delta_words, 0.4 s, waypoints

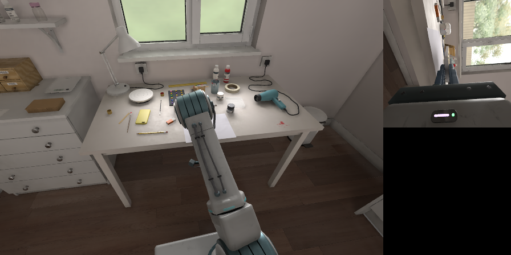R 65 637 608, -14 1 99, 0 -100 1, 8. Base. Head -11 42. Camera 1421, 0 67 74, 100 0 0

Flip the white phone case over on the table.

R left 1 down 31 tipaway 0 close 2 B500500500
